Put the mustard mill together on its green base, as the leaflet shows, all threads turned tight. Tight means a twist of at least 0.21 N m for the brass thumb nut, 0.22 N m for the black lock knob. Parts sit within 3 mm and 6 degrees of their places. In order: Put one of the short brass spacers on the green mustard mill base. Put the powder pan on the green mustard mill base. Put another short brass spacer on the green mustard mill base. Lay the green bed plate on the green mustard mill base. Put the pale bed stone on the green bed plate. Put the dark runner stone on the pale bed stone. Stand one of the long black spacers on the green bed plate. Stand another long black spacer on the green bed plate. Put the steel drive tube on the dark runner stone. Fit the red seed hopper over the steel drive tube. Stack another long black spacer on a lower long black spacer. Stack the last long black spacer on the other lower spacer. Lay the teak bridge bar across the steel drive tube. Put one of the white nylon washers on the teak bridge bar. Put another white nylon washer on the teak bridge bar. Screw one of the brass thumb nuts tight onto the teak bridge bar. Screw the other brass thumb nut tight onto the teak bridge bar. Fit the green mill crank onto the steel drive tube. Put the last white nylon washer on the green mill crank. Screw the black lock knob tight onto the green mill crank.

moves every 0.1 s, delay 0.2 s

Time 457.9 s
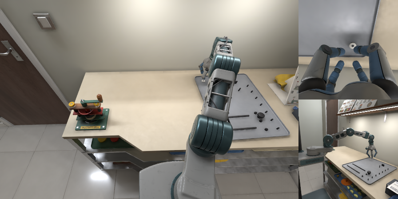C551 R600666442507598519427492567035t500476658i532500658m500530658r471500658e572588363 E497552

Ri494500500m500494500r505500500
Ri498500499m500498499r502500499
Rt500505498i494500497m500493497r508500497
Rt500501500i498500500m500498500r502500500
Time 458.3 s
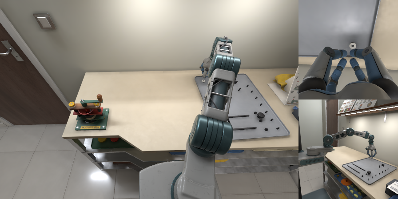C551 R600666442507598519427492567016t500483657i519500658m500518658r481500658e572588363 E497552

Rt500499501m500500501
hold
R500504500t500499500
R500511500
R500515500
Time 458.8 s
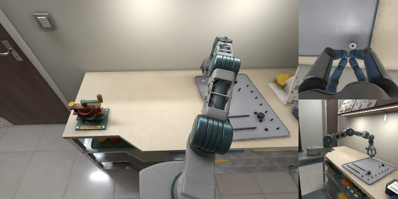C551 R600667442507598519427492567013t500484658i517500658m500516658r484500657e572588363 E497552

R500516500
R500513500
R500510500
R499506498
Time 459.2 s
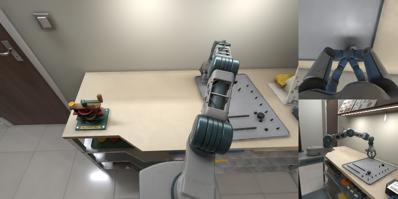C551 R600673442507598519427492567014t500484657i517500658m500516658r484500657e572591363 E497552

R499503495
R499502491
R499501487i504500502
R498501487i505500502
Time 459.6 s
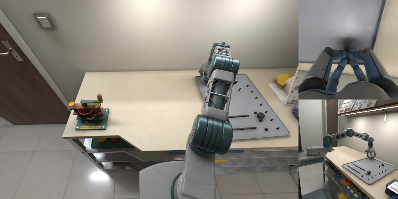C551 R600675440507598519426492567014t500484657i513500656m500516658r484500657e572590363 E497552

R497501489i506500503
R498500493i506500503
Ri502500501
R500500499i499500499
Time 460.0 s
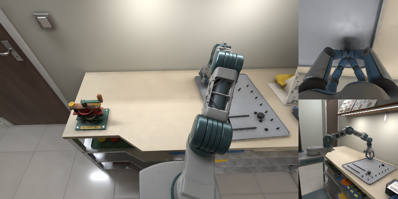C551 R599675435507598519427492567014t500484657i517500658m500516658r484500657e572584361 E497552

hold
hold
R500491500
R500484500
R500487500
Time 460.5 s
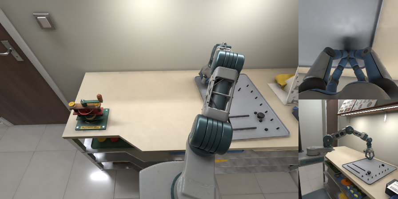C551 R599675435507598519427492567014t500484657i517500657m500516658r484500657e572583360 E497552

hold
hold
hold
hold
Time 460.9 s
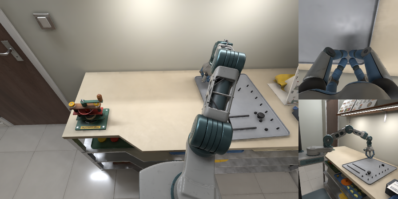C551 R599671435507598519427492567014t500484657i517500657m500516658r484500657e571581359 E497552

Rt500496502i505500502m500504502r494500502
Rt500477506i532500508m500522506r470500508
Rt500456507i572500502m500549507r430500502
Rt500436499i588500486m500562500r413500487
Rt500454496i575500473m500553494r423500474
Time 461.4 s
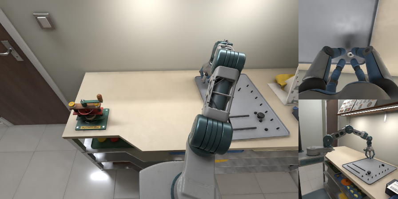C551 R599671435507598519427492567041t500469662i535500663m500529662r466500663e571581359 E497552

Rt500468493i549500475m500534492
Ri534500478
Rr492500493
Ri504500496r497500497
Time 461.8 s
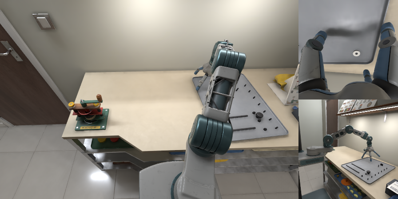C551 R599671435507598519426492567160t500410659i617500644m500589659r381500642e572581359 E497552

R501499499499504501500t500512500m500489500
R499497499498510503500m500488500
R498497499497515504500t500510499m500489500
R499497499497517504500t500509499m500490499
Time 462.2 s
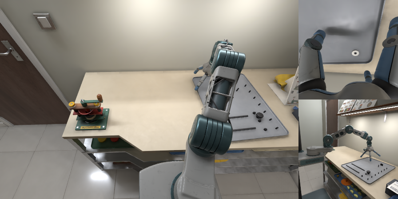C551 R599670435507598518429492570154t500414659i624500638m500587658r376500638e571581359 E497552

R499497500497517504500t500511500m500489500
R499497499497516503500t500511500m500489500
R500498499497516503500t500511500m500489500
R499498499497517503500t500511500m500489500
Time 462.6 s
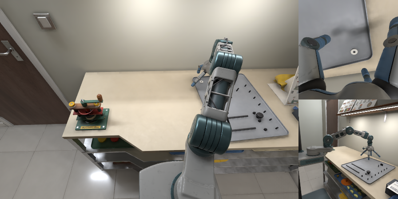C551 R598669434504599512450492586127t500427658i624500638m500573658r376500638e571584361 E497552

R499497499496517503500t500511500m500489500
R498497499496516503500t500511500m500489500
R498497499497516502500t500512500m500489500
R499497499497516502500t500512500m500488500
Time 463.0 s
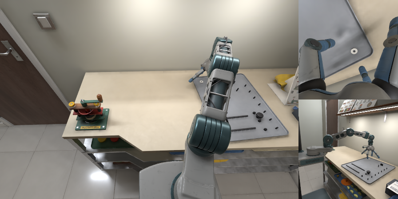C551 R598668434502600506473495596100t500441658i624500638m500560658r376500638e572589363 E497552

R498496498497514502500t500512500m500488500
R497494497497509501500t500513500m500487500
R497494497499504501500t500513500m500487500
Rt500513500m500487500
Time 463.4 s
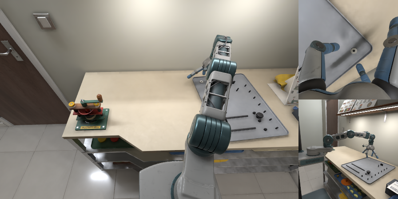C551 R597666433500600501495499600071t500457658i624500638m500546658r376500638e572594364 E497552

R500499499500501500500t500511500m500487500
Rt500506500m500494500
Rt500503499m500494499
R500500500t500504498i499500501m500495498
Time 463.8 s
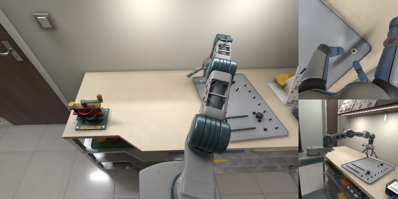C551 R596665432500600500498500600039t500472658i624500638m500531658r376500638e572593364 E497552

Rt500507497i497500503m500489496r504500504
Rt500501500i500500501m500497499r500500501
Rt500505499i497500503m500491497r504500503
Rt500497502i501500499m500504502r498500498
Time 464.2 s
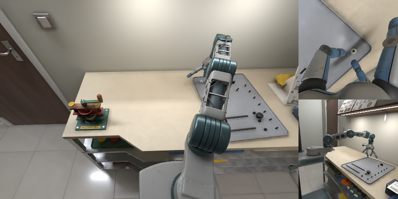C551 R596665432500600500498500600026t500478656i623500639m500523655r378500640e572593364 E497552

Rt500496501m500504502
Ri502500498
hold
hold
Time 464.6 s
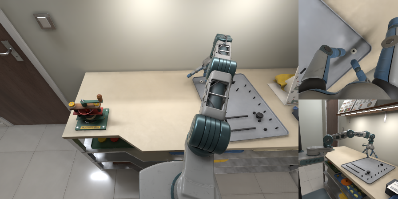C551 R596665432500600500498500600030t500475657i623500639m500524657r377500639e572593364 E497552

R500490499
R499480498
R499471497
R499466497
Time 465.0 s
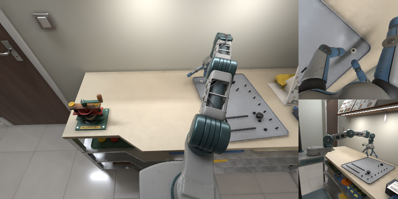C551 R596662432500600500498500600032t500474657i624500638m500525657r376500638e572593364 E497552

R499469497
R499476497
R499487498
hold
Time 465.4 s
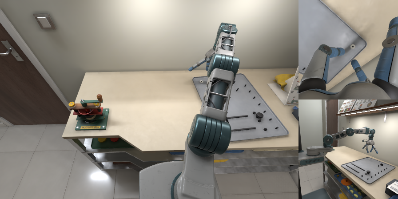C551 R596649431500600501498499600032t500474657i624500638m500525657r376500638e571588363 E497552

hold
R500500500
hold
R500501500500499500500
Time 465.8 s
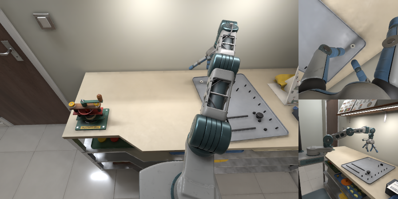C551 R596647430500600500498500600032t500474657i624500638m500525657r376500638e571588363 E497552

R500507502500493500500
R499513504500487500500
R499515504500485499500
R499515504501484499500
R499514504501483499500
